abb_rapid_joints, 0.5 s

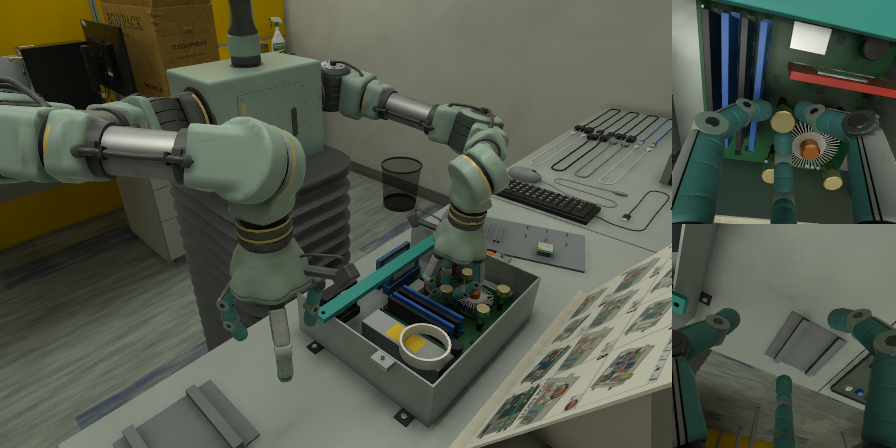R joints 119 49 -116 99 -104 101 -77, 496 -302 185, 0 0 -100, 1 -100 0, 87, tips 0 -52 147, 45 26 147, -45 26 147. L joints 80 18 -78 85 -138 123 155, 514 62 67, -10 -1 -99, -66 75 6, 24, tips 0 20 147, 18 -11 147, -16 -10 146. Torso joints 311. Base. Camera 840 -520 587, -63 59 -51, 69 72 -2
T_ROB_R: MoveAbsJ [118.8,49.4,-116.1,99.2,-103.5,100.7,-77.2], vmax, fine, tool0;
T_ROB_R: g_MoveTo 87.5;
T_ROB_R: Set_thumb [0.0,-51.8,146.5];
T_ROB_R: Set_index [44.6,26.1,146.7];
T_ROB_R: Set_middle [-44.8,25.9,146.6];
T_ROB_L: MoveAbsJ [79.7,18.4,-78.5,85.5,-138.0,123.4,154.6], vmax, fine, tool0;
T_ROB_L: g_MoveTo 24.1;
T_ROB_L: Set_thumb [0.0,19.8,146.7];
T_ROB_L: Set_index [18.0,-10.6,147.1];
T_ROB_L: Set_middle [-16.4,-10.4,145.9];
Set_torso [311.4];
Set_base [0.0,0.0,0.0];

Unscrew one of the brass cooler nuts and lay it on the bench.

T_ROB_R: g_MoveTo 87.6;
T_ROB_R: Set_thumb [0.0,-52.0,146.5];
T_ROB_R: Set_index [44.8,26.0,146.3];
T_ROB_R: Set_middle [-45.8,26.6,146.5];
T_ROB_L: MoveAbsJ [83.1,18.8,-82.9,85.6,-131.7,118.6,128.1], vmax, fine, tool0;
T_ROB_L: g_MoveTo 24.8;
T_ROB_L: Set_thumb [0.0,20.1,146.7];
T_ROB_L: Set_index [18.5,-10.8,147.3];
T_ROB_L: Set_middle [-16.8,-10.4,145.8];
Set_base [0.0,-0.1,0.0];
